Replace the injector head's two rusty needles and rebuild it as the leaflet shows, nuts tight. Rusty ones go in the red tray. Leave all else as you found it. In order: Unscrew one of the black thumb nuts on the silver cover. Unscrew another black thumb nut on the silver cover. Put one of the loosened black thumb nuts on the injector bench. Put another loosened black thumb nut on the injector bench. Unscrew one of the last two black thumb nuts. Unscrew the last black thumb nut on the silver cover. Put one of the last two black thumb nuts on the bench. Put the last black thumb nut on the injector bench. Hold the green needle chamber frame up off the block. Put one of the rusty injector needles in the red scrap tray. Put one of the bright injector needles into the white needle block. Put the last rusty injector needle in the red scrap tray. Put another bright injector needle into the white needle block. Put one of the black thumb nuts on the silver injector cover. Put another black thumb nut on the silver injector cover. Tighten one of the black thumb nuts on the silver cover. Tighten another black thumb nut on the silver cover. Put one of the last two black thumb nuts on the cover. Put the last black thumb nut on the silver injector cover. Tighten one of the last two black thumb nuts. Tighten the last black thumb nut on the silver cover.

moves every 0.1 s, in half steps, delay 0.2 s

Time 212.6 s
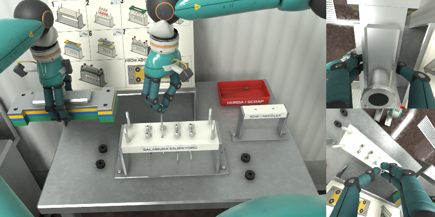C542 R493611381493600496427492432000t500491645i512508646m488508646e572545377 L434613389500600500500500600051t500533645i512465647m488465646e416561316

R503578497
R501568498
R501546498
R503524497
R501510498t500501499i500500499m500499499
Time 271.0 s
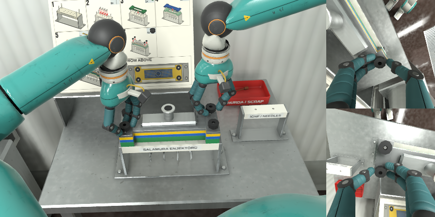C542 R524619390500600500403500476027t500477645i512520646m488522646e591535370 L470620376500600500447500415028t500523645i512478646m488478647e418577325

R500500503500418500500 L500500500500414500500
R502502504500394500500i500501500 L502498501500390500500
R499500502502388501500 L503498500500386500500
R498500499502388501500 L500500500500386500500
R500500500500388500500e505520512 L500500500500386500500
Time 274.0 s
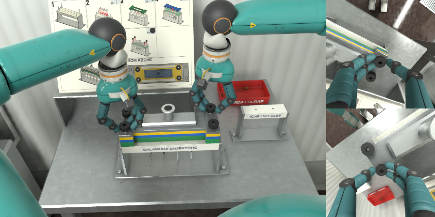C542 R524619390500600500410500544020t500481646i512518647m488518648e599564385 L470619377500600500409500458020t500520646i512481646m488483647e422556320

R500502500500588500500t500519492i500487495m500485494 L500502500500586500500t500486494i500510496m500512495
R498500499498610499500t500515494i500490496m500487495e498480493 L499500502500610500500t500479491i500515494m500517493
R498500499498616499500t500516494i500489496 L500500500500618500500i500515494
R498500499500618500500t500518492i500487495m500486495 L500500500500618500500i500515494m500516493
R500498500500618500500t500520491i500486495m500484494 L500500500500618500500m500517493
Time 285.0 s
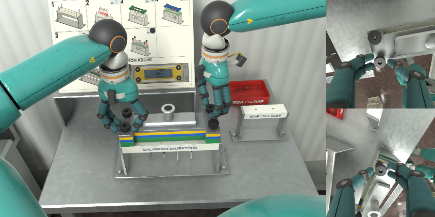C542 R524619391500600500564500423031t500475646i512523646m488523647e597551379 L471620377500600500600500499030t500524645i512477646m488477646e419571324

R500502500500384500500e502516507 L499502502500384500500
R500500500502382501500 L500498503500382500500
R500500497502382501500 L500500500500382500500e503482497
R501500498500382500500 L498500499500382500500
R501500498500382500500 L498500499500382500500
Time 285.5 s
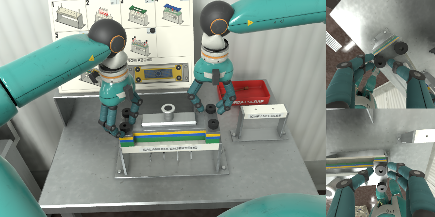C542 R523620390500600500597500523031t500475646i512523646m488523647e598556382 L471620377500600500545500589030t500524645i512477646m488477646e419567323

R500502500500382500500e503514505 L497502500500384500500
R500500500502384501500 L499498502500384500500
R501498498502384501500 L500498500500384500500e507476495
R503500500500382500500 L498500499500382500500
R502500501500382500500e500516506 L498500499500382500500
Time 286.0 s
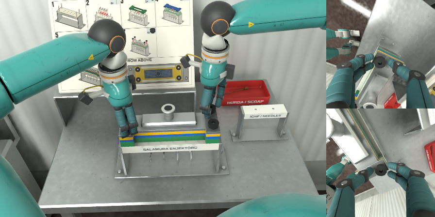C542 R524620390500600500522500598031t500475646i512523646m488523647e599560383 L470620377500600500440500580030t500524645i512477646m488477646e420563321

R500500500500382500500t500503500i500498500m500497500 L498500499500382500500t500498500i500501500m500502500
R500500500500382500500t500506500i500496500m500495500e500508503 L501500498500382500500t500495500i500504500m500504500
R502502501500386500500i500496500m500495500 L501500498500386500500
R502500501502422501500t500506500i500496500m500495500 L500498500500422500500t500495500i500504500m500504500
R500500500500468500500t500505500i500496500m500495500 L500500500500468500500t500495500i500504500m500504500
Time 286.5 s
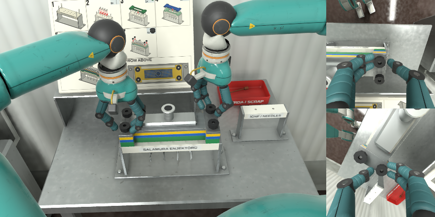C542 R524620390500600500422500563024t500479646i512521646m488520647e599564385 L470620377500600500402500482025t500522645i512479646m488479646e421558320

Rt500506500i500501500m500499500 Lt500500499i500504500m500504500
R500500500500504500500t500506497i500495498m500495498 L500500500500504500500t500498499i500501500m500501500
R500500500500542500500t500513494i500490497m500490496 L500500500500542500500t500490496i500506498m500506498
R498500499500588500500m500489496 L500500500500588500500t500481492i500512495m500512495
R497500500500610500500t500514494i500489497m500488496e497482495 L500500500498612499500t500478491i500515494m500515494
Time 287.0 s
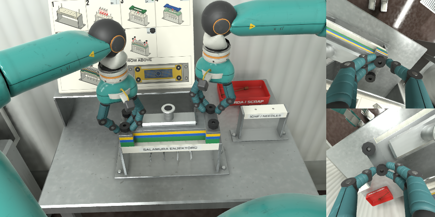C542 R524620390500600500412500547018t500483646i512519646m488518647e599565385 L470620377499600500407500463021t500520645i512482647m488482647e421558320

R497500500500616500500t500515493i500489496m500488495 L502500501500616500500t500480491i500515494
R500498500500618500500t500517492i500488496m500487495 L502500501500616500500i500515494
R499498502500618500500t500520491i500487495m500486494e498482493 L503500500500618500500e499510504
R499500502498616499500t500520490i500486495m500485494 L503500500500618500500
R499498502500618500500 L501500498500618500500
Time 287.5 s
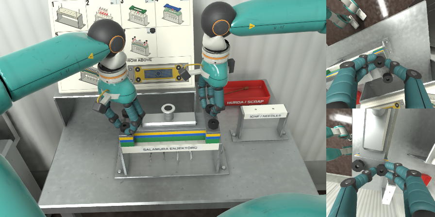C542 R524620390500600500496500600016t500484645i512517646m488516646e599561384 L470620377500600500422500562016t500516645i512483646m488484646e420563321

R500498503500618500500e498482493 L501500498500618500500
R502498501500616500500 L501500498499616502500
R502498501500618500500e499480492 L501500498499616502500
R502498501498618499500 L500500497500618500500
R502498501498616499500 L500500497500616500500
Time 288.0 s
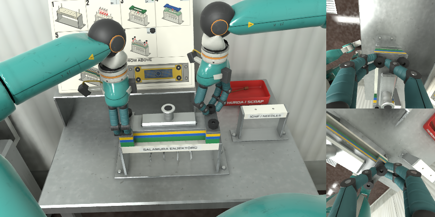C542 R523620390500600500588500547015t500484645i512517646m488515646e598556382 L471620377500600500522500598016t500517645i512483646m488484646e419567323

R502498501498618499500e499476489 L500500497500618500500
R503498500500616500500 L498500496500616500500
R503498500500618500500 L498500496500618500500e497508500
R503498500498618499500 L497500497500618500500
R504498498498616499500 L497500497500616500500
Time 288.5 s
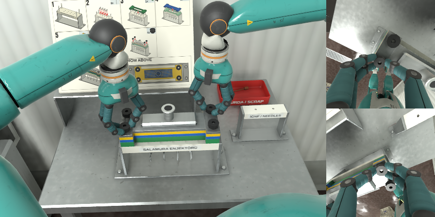C542 R523620391499600501582501442015t500484645i512517646m488515646e597551379 L471620377500600500597500524016t500517645i512483646m488484646e419571324

R503498497498616499500e498478487 L497500497502616501500
R503498497498616499500 L497500497502616501500
R503498497498618499500 L496500499500616500500e499510502
R501498496498616499500 L497500500500616500500
R501498496498616499500e492474485 L497500500500618500500
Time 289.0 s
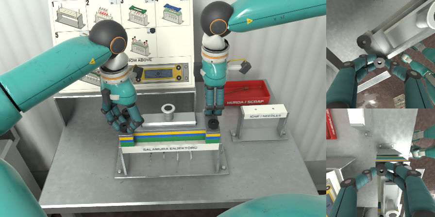C542 R524620391500600500484500401015t500484645i512517646m488515646e596546377 L471620376500600500565500424016t500517645i512483646m488484646e418575324

R501498496500616500500 L497500500500618500500
R500498494500616500500 L499500502500616500500
R498498496497614500500t500517492i500489495m500488495e489474482 L499500502500612500500t500484493i500513495m500512495e500506503
R498498496497578500500t500507497i500495498m500495498 L499500502500578500500t500493497i500506498m500505498
R498498496500532500500t500499500i500501500m500501500 L500500500500534500500t500501500i500499500m500499500
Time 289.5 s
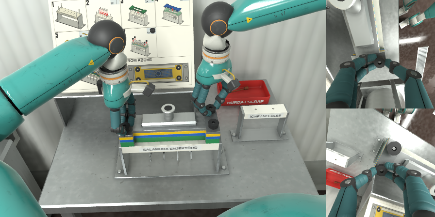C542 R524620391500600500405500470015t500484645i512517646m488516646e594539373 L470620376500600500461500408016t500517645i512483646m488484646e418577325

R497498497500508500500t500499500i500502500m500502500 Lt500502500i500498500m500498500
Rt500498500i500503500m500503500 L500500500t500502500i500497500m500497500
Rt500497500i500504500m500504500 Lt500503500i500496500m500496500
Rt500495499i500504500m500505500
Rm500504500 Lt500503500i500499500
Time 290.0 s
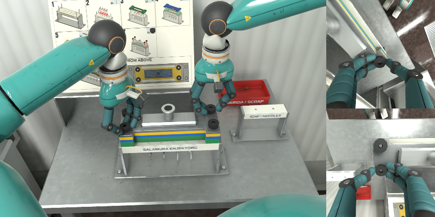C542 R524620390500600500400500495022t500480646i512519646m488518646e593538372 L470620376500600500439500421022t500520645i512480646m488481646e418578325

R501500498500496500500t500497500i500502501m500503500 L500500500500496500500i500499500m500498500
R502500501500460500500 L500500500500460500500t500502500
R502500501500414500500 L502500501500414500500m500498501
R500502503502390501500 L502500501500390500500t500501501i500499501
R500502503502382501500 L501500498500384500500e501486498
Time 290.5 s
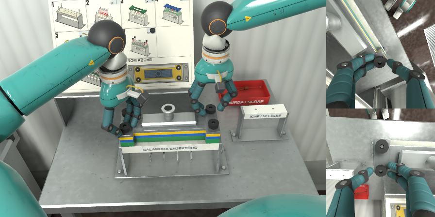C542 R524620390500600500404500473031t500475645i512523647m488523646e594540373 L470620376500600500458500409029t500523645i512478646m488478646e418577325

R500500500502382501500e505520512 L501500498500382500500t500501500
R500498500502384501500 L502498501502382501500
R497498500503384500500 L500498500502384501500
R499502502501384498500 L500502500500384500500
R500500500500382500500e502518510 L500500503500382500500
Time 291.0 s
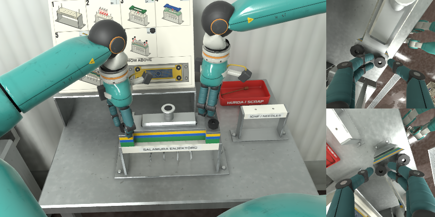C542 R524620390499600500481500402031t500475645i512524647m488523646e596547377 L471620377500600500562500421031t500525645i512477647m488476647e418574324

R500500500500384500500 L500498503500382500500
R498500499502384501500 L500498500500384500500e503482497
R498500499502384501500 L500500500500384500500
R501500498500384500500e503518508 L500500500501384498500
R500500500500384500500 L499500502500384500500
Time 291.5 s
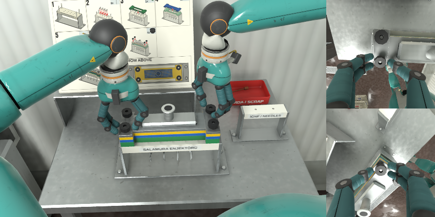C542 R523620390500600500580500439031t500475645i512524647m488523646e598552380 L471620377500600500598500521031t500525645i512477647m488477647e419570324

R498500499502384501500 L499500502500382500500
R501500498502384501500e503514505 L500500500500382500500e501482498
R501500498500382500500 L498500499500384500500
R501500498500382500500 L500498500500384500500
R500502500500384500500e500514506 L499500502500384500500
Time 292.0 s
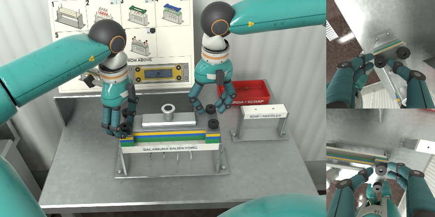C542 R524620390500600500590500544031t500475645i512524647m488523646e598557382 L470620377500600500524500597031t500525645i512477647m488477647e419567322

R500500500502382501500 L499500502500382500500
R501500498502382501500 L498500499500382500500e502482494
R503500500500384500500 L498500499500382500500
R502500501500384500500 L498500499500382500500
R500502500500382500500t500502500i500497500m500498500e499514504 L498502499500382500500t500498501i500503500m500503500e505482497
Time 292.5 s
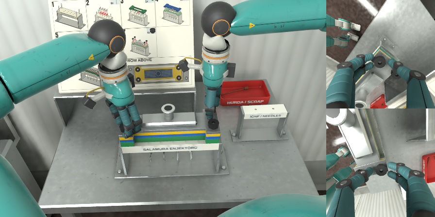C542 R524620390500600500500500600031t500475645i512524647m488523646e599561384 L470620377500600500424500565031t500525645i512477647m488477647e420562321

R500500500502382501500t500505500i500495500m500496500 L500498500500382500500t500496501i500506500m500505500
R500498500502386501500i500495500m500496500 L501498498500386500500t500495500m500505500
R502500501500424500500t500505500i500494500m500496500 L501500498500424500500t500494500i500506500m500506500
R499502502500468500500t500505500i500494500m500496500 L500500500500468500500t500494500i500506500m500506500
R500500500t500505500i500498500m500501500 L500500500t500499500i500506500m500503500
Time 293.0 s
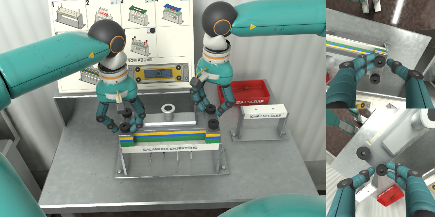C542 R524620390500600500413499549023t500479645i512519647m488520646e599566385 L470620377500600500406500465023t500521646i512481647m488481647e421558320

R501500498500504500500t500502499i500498499m500499500 L500500500500504500500t500493497i500505498m500505498
R500500500498542499500t500509496i500492497m500493498e497490497 L500502500500542500500t500485493i500511495m500512495
R498500499498586499500t500516493i500484494m500485495 L499502502500588500500t500478489i500516492m500517492
R498500499500610500500t500518492i500483493m500484494e501480493 L499500502500612500500t500478490m500516493
R500500500500616500500i500485494m500487495 L499500502500614500500i500516493m500517493e499510504
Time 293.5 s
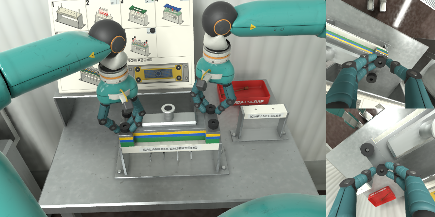C542 R524620390500600500421500562017t500483645i512517647m488518646e599564385 L470620377500600500402500480018t500518645i512484647m488483647e420560321

R500500500500616500500t500519491i500484493m500486494 L502498501500616500500
R500500500498616499500 L502498501500616500500
R500500500498616499500m500487495 L502500501500616500500
R500500500500616500500e497478492 L502498501500616500500
R500498500500616500500 L501498498500616500500
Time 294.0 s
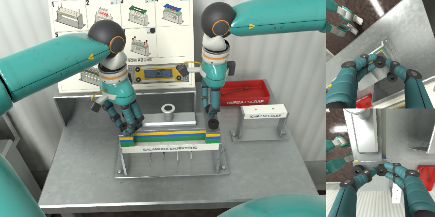C542 R523620390500600500518500598015t500483645i512515646m488516646e599561384 L470620377500600500437500578016t500517645i512485646m488483646e420564322

R502498501498616499500 L501500498502616501500
R502500501498616499500 L501498498502618501500
R502500501500616500500e497480492 L501498498500616500500e500508503
R503498500500616500500 L501500498500616500500
R503498500498618499500 L501500498500618500500
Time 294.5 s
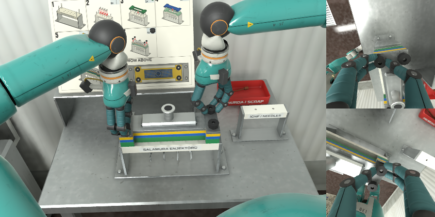C542 R523620390500600500596500528015t500483645i512515646m488516646e598555382 L470620377500600500541500591016t500518645i512485646m488483646e419568323

R503500500498616499500e497482492 L500498497500616500500
R501500498498614499500 L500498497500614500500
R501498498498616499500 L500500497500616500500
R501498498500616500500e496478489 L500500497500616500500e499508502
R501500498500616500500 L500498497500616500500
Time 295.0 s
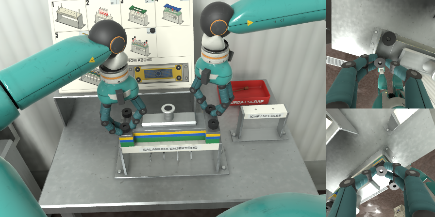C542 R523620391500600500568500427015t500483645i512515646m488516646e597551379 L471620377500600500600500504016t500518645i512485646m488484646e419572324

R503498497498616499500 L498498499500616500500
R501498498498616499500i500486494e493476486 L498500499500618500500
R500500497498612499500 L498500499500614500500
R498498496500578500500 L498500499500578500500
R497498497500532500500 L502500501501532498500i500519493m500514495
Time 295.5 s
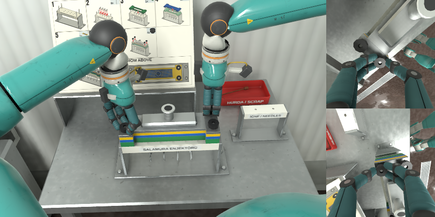C542 R524620391500600500466500406015t500483645i512514646m488517646e596545376 L471620376500600500549500413017t500518645i512484646m488484646e418576325

L503498500
hold
L503498500500502500500
Ri500488495m500485494 L503500500500528500500
L502500501500560500500e502498501
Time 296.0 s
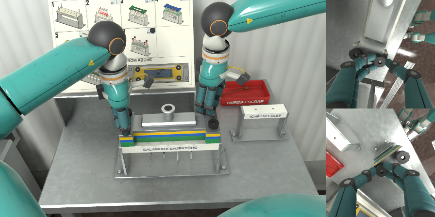C542 R524620391501600500445501416015t500483645i512514646m488517646e595544376 L470620376500600500526500404015t500517645i512483647m488487646e418576324

L502498501500576500500
L503498500498580499500i500520492m500510495
L504500501498556499500
hold
hold
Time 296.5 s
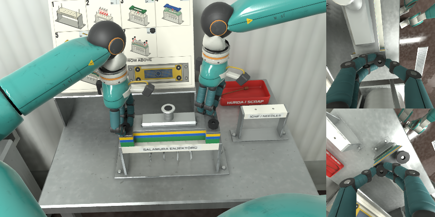C542 R524620391501600500445501416015t500483645i512514646m488517646e595544376 L470620377500600500472500404015t500517645i512482647m488488645e418577325

R497498497499550502500 L506498500501504498500
R497498497499592502500e492480488 Lm500508497
R496498499502568501500i500490496m500484494
R495498503502526501500i500494498m500482493 L506500500500502500500
Ri500497499
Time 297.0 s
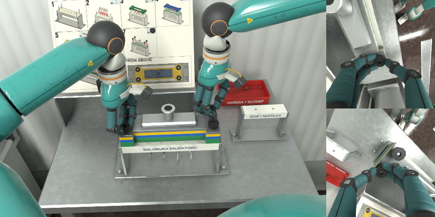C542 R525620390501600500417500444013t500484644i512509644m488518646e595541374 L469620377500600500467500406015t500517645i512482647m488488645e418577324

hold
Rt500515494i500498499m500486495 Lt500485494i500517494m500506498
Rt500505498i500499499m500495498 Lt500495498i500506498m500502499
R494498508502498501500t500499500i500501500m500501500 L506498500498500499500t500501500i500499500m500499500
R494498508502500501500t500498500i500502500m500502500 Lt500502500i500498500m500498500
Rt500497500i500504500m500503500 L507500498500502500500t500503500i500497500m500496500
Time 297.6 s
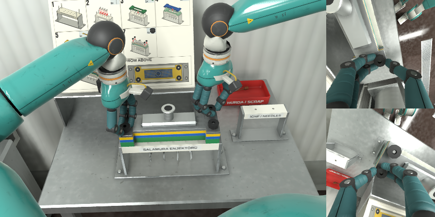C542 R525620390501600500415500447015t500482645i512509645m488520646e595541374 L469620377500600500468500405017t500518645i512481647m488488646e418577325

Rt500496500i500505500m500504500 Lt500504500i500497500m500496500
R495494506t500493500i500515501m500506500 L506498500t500507500i500495499m500488500
R495480506502498501500t500495501i500518502m500503501 L504484501t500505500m500487500
R501466498500492500500i500514501 L501468498500494500500i500498499m500488500
R515456479500466500500i500505501 L488458490500468500500m500496500
